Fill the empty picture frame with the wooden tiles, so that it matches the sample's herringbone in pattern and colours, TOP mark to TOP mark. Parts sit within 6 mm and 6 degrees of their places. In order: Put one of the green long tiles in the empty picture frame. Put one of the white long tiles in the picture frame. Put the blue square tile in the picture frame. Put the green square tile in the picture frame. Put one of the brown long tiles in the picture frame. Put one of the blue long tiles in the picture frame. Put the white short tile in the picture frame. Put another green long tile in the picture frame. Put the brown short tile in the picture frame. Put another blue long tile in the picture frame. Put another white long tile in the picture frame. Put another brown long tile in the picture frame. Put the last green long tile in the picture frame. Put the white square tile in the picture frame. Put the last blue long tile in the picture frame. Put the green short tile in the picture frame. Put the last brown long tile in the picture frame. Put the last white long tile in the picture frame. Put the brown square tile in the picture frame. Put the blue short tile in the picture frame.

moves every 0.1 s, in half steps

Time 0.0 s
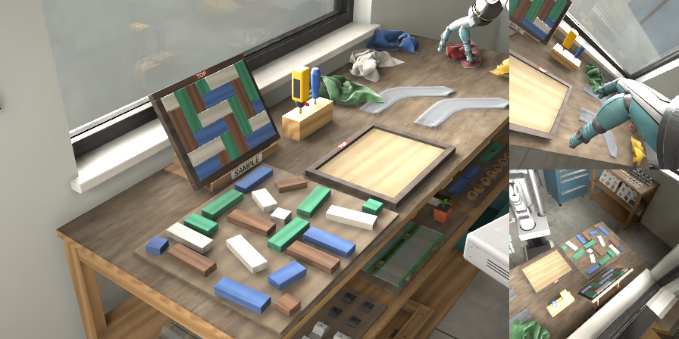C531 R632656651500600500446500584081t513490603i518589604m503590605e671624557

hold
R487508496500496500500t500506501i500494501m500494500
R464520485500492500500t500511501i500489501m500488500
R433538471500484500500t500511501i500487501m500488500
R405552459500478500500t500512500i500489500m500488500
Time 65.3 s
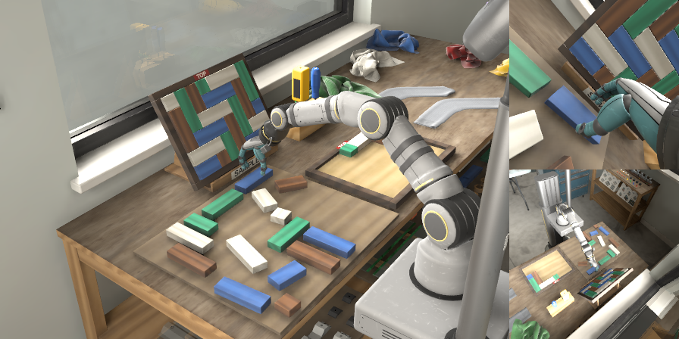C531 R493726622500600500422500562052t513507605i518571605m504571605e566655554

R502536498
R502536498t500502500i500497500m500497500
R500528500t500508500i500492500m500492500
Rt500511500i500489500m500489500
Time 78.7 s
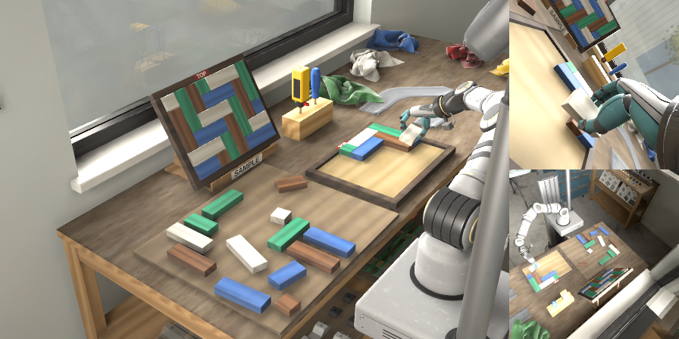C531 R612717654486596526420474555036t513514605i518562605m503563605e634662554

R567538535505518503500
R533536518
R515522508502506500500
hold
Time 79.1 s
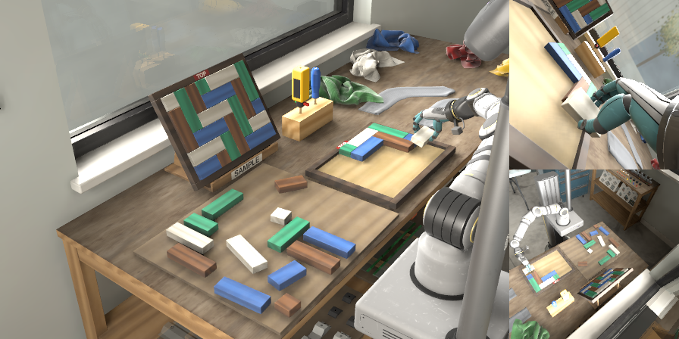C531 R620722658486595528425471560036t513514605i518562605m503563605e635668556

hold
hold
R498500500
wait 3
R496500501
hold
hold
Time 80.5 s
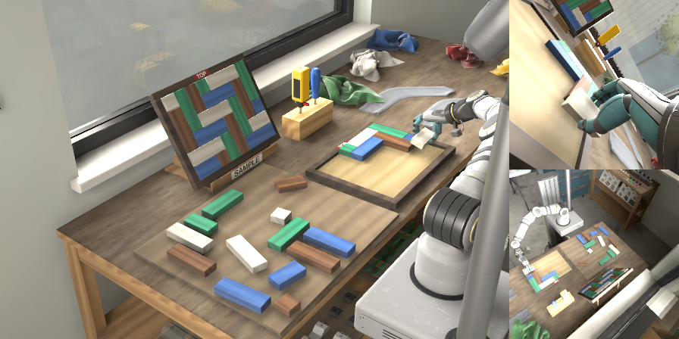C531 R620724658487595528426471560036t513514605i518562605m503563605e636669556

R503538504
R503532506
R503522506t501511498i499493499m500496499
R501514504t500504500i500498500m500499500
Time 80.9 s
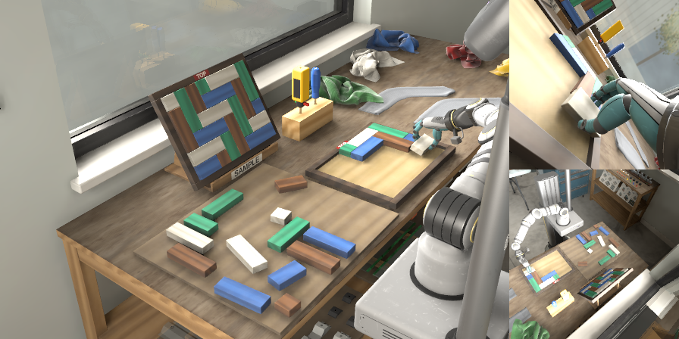C531 R621730659486595528426471560036t513514605i518562605m503563605e636673558

Rt500499500i500501500m500501500
Ri500501500
R497500505t500499500i500502500m500502500
R493500505t500498500i500502500m500503500
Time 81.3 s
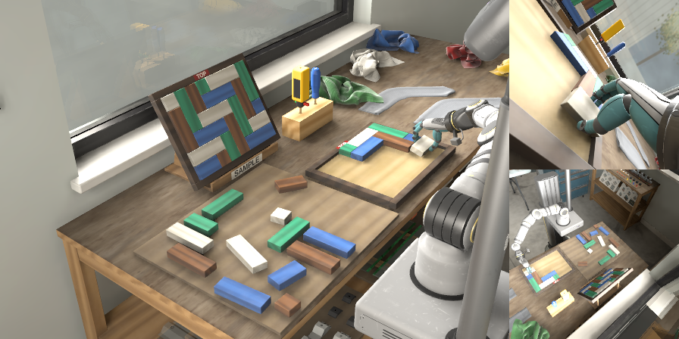C531 R621731659486595529426471560040t513512605i518564605m503564605e636674558

R487500508t499495500i500506500m500506500
R485500510
R485498510t500497500
R489498508
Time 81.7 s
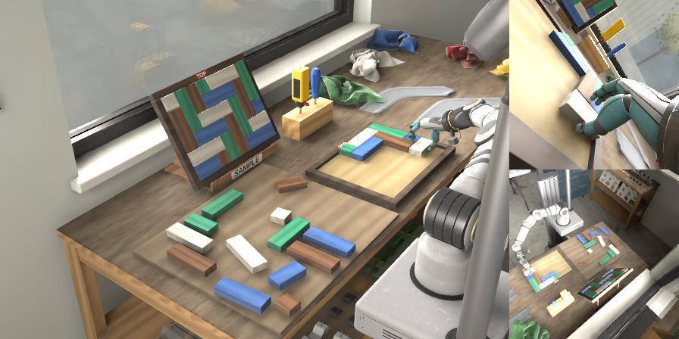C531 R619731661486595529426471560050t513507605i518570605m503570605e634674559

Rt500501500
hold
hold
R500472498
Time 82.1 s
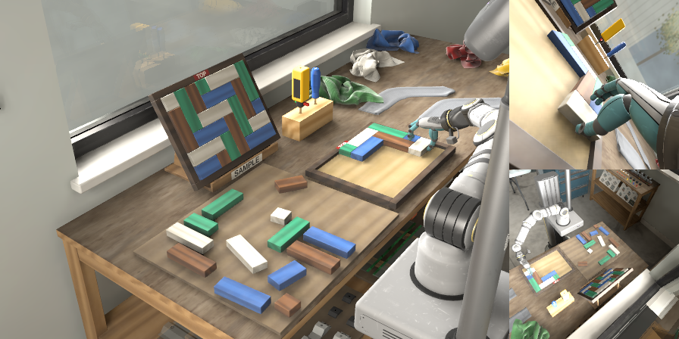C531 R619731661486595529426471560051t513507605i518570605m503570605e634674559

R495448495i500501500m500501500
R466432476495506497500
R431438457491512495500t500501499m500501500e498398454
R398456435487520492500e486380443
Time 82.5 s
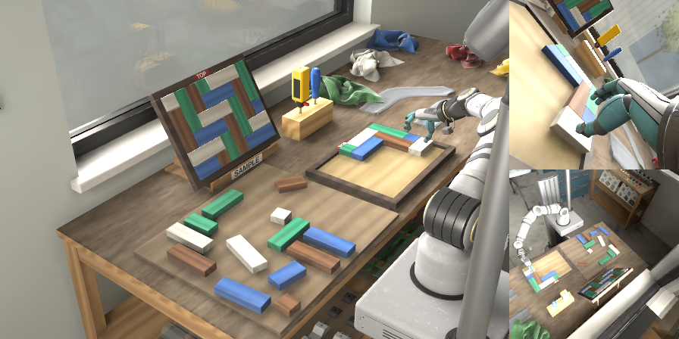C531 R613721658488596527428473564050t513508604i518571605m503571605e634665556

R378476422484522490500t500499500e464380446
R369492415484524490500
R367500411484522490500
R370502407485520492500
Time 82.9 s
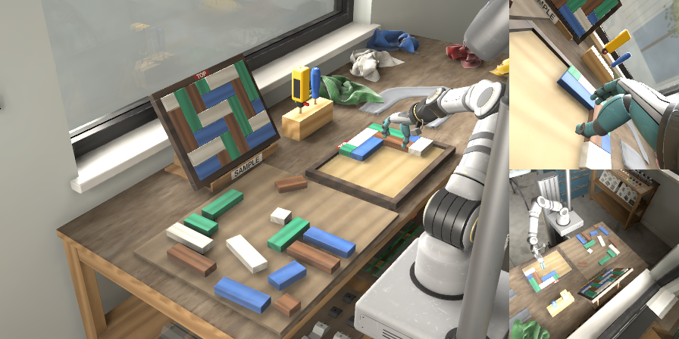C531 R593719645497598520435482574052t513507605i518571605m503571605e627647548

R374502404485518492500
R375500402485514494500
R377500400485512496500
R379498398485508496500
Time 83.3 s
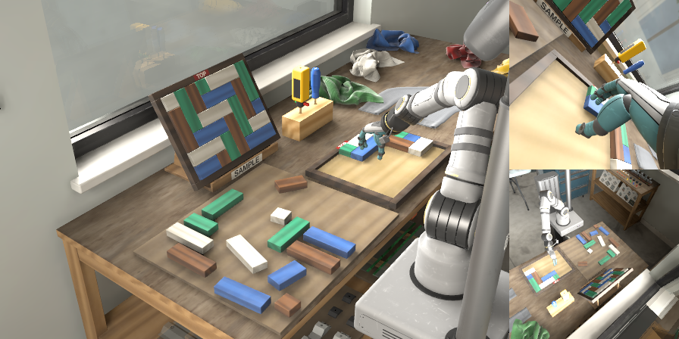C531 R574720629501599513441490580052t513507605i518571605m503571605e612635541

R381498395487506496500
R384498393488502498500
R388498390490500497500
R392500388490496499500
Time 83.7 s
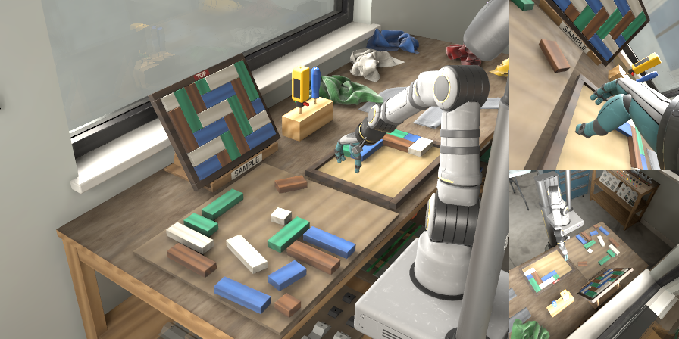C531 R556720612503600507442496582052t513507605i518571605m503571605e599628532

R393500386492492499500
R395500383492490501500
R397500381492488501500
R400498378494484501500
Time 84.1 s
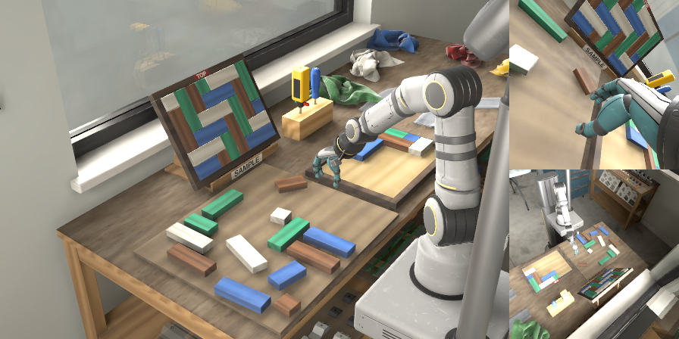C531 R540720594503600503438499579052t513507605i518571605m503571605e591625523

R402498376494482501500
R406500372494478503500
R409502369494476503500
R411504369497474505500
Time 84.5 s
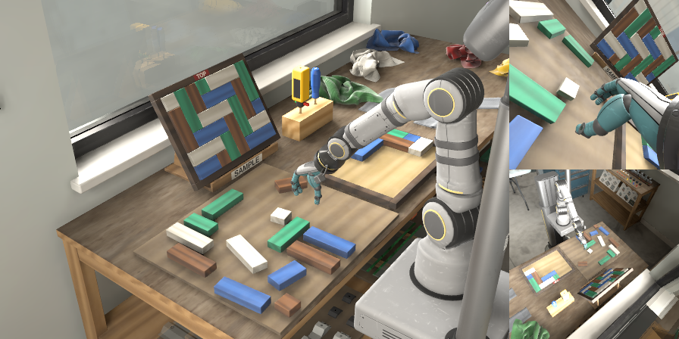C531 R525719574502600501429500571052t513507605i518571605m503571605e590624515

R416510374497474505500
R434526400496478503500
R454544432496484503500
R474544461
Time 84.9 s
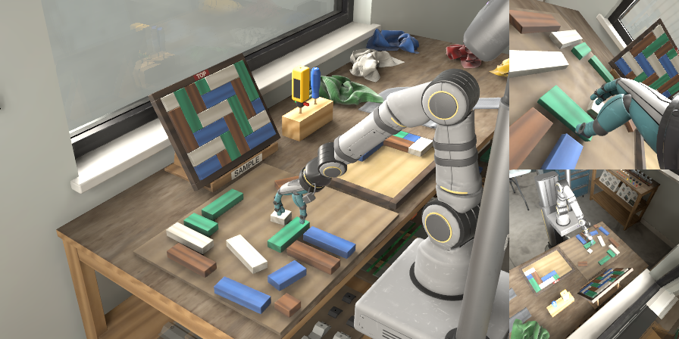C531 R515723559500600500422500563052t513507605i518571605m503571605e588624514

hold
hold
hold
hold
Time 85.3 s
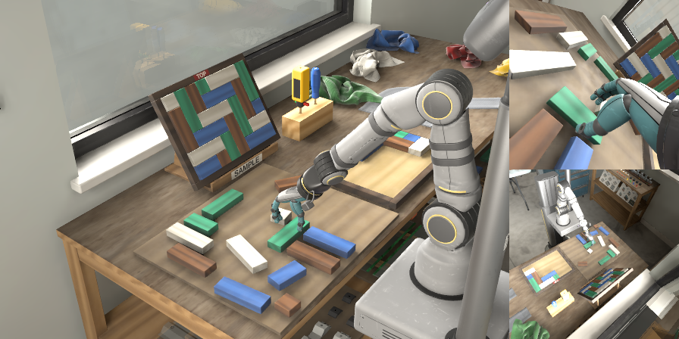C531 R514726557500600500421500562052t513507605i518571605m503571605e586625515

hold
R500514502
R501526504
R500536502e473508512
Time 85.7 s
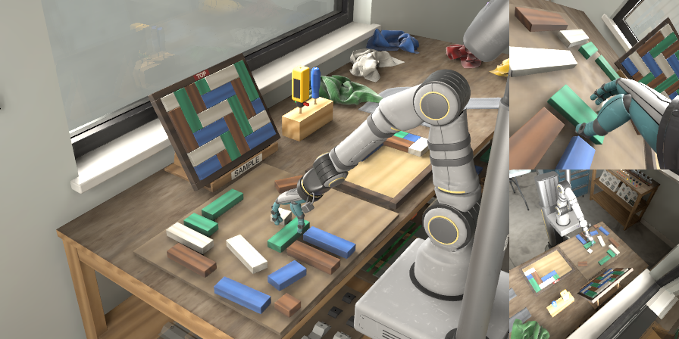C531 R514728558500600500421500562052t513507605i518571605m503571605e585625516

R500536502t500503500i500497500m500497500e472506514
R500528500t500508500i500492500m500491500e474498516
Rt500504500i500495500m500494500e480502515
R498516498t500505500m500498500
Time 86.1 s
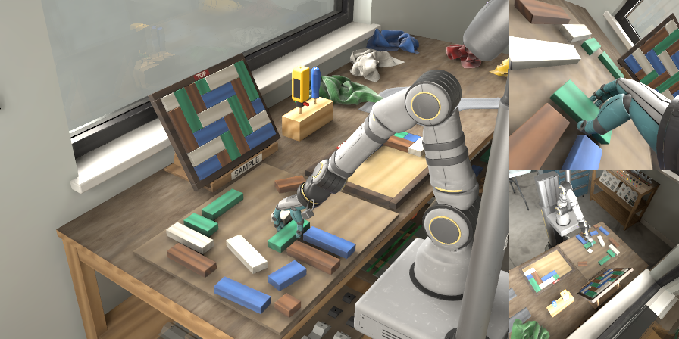C531 R514732558500600500421500562041t513512605i518565606m503565605e581626518

R500504500500500500500t500510499i499494499m500498499
Rt501515498i499491499m500496499
Rm500495499
R500500502t501513498i500490499m500494499
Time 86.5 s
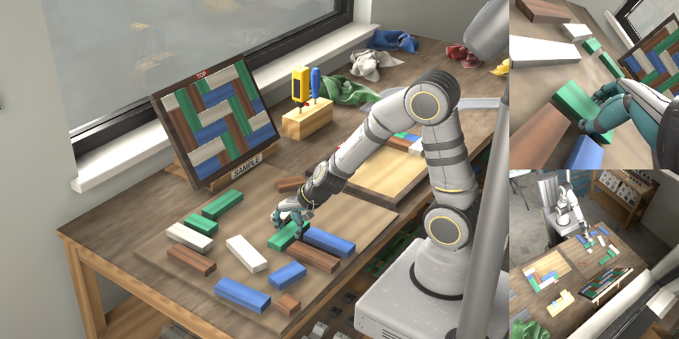C531 R514732557500600500421500562037t513515605i517564606m503564605e581626518

Ri500490498
R500498502t501514497
R500492502
R500482502
R500474500
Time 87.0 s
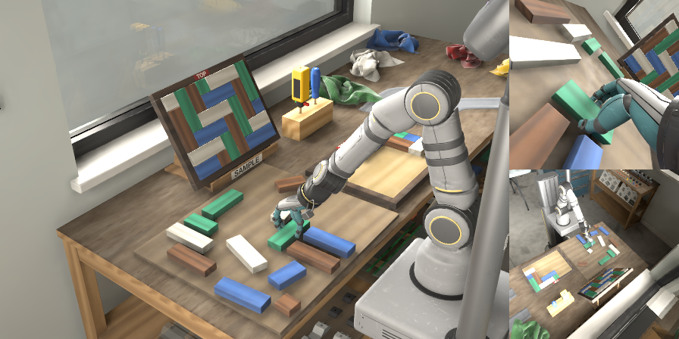C531 R514732558500600500421500562036t513515604i518563605m503564605e581626517

R498470500e517494479
R498468500500500500500e522496485
R501460508500502500500e536500485
R510440517500506500500
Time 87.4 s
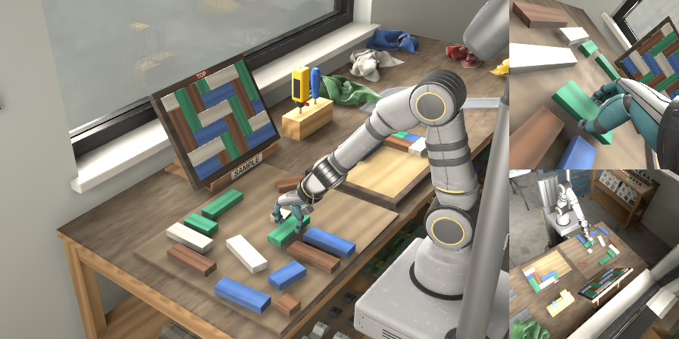C531 R514728558500600501422500562036t513515604i518563605m503564605e584625515

R520430528500510500500
R532438544498518500500
R550458570498530498500
R567478594498540498500
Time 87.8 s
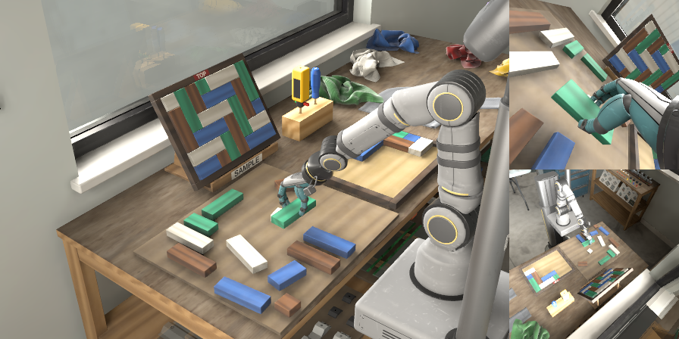C531 R519718564500600500427500569036t513515604i518563605m503564605e591624512

R580492610498548498500
R585496615500550500500
R589498615500552500500
R591498615502552502500
